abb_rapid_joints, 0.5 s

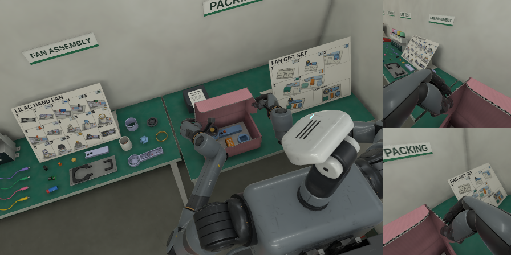R joints 35 54 -66 112 -7 -66 154, 619 -127 971, 59 48 -65, 63 -78 0, 0, tips 18 38 123, 24 56 125, 6 53 124, -14 61 121. L joints 6 25 -33 111 -24 -64 121, 605 154 972, 64 -42 -64, -56 -83 -2, 0, tips 18 -39 122, 24 -56 124, 6 -54 124, -13 -52 120. Torso joints 723. Base. Camera -144 267 2004, 58 -7 -81, -26 -96 -10
T_ROB_R: MoveAbsJ [35.0,54.4,-66.3,112.0,-7.4,-65.9,154.2], vmax, fine, tool0;
T_ROB_R: g_MoveTo 0.0;
T_ROB_R: Set_thumb [18.1,37.8,123.3];
T_ROB_R: Set_index [24.2,55.5,124.8];
T_ROB_R: Set_middle [5.6,52.5,123.5];
T_ROB_R: Set_ring [-13.8,60.7,120.6];
T_ROB_L: MoveAbsJ [6.0,25.2,-32.9,110.9,-23.8,-63.6,120.8], vmax, fine, tool0;
T_ROB_L: g_MoveTo 0.0;
T_ROB_L: Set_thumb [18.4,-39.1,122.3];
T_ROB_L: Set_index [24.3,-56.4,124.3];
T_ROB_L: Set_middle [5.6,-54.3,123.5];
T_ROB_L: Set_ring [-13.0,-52.2,120.2];
Set_torso [722.6];
Set_base [0.0,0.0,0.0];

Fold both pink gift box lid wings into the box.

T_ROB_R: MoveAbsJ [32.6,42.4,-64.6,109.2,-12.4,-80.0,154.2], vmax, fine, tool0;
T_ROB_R: Set_thumb [18.4,47.5,120.1];
T_ROB_R: Set_index [23.9,47.0,121.9];
T_ROB_R: Set_middle [5.6,51.2,123.0];
T_ROB_R: Set_ring [-13.9,60.2,120.0];
T_ROB_L: MoveAbsJ [7.4,17.3,-37.3,106.4,-34.7,-72.3,128.3], vmax, fine, tool0;
T_ROB_L: Set_thumb [18.1,-46.0,119.8];
T_ROB_L: Set_index [24.2,-48.6,121.6];
T_ROB_L: Set_middle [5.6,-53.7,123.5];
T_ROB_L: Set_ring [-13.2,-52.0,120.1];
Set_torso [721.5];
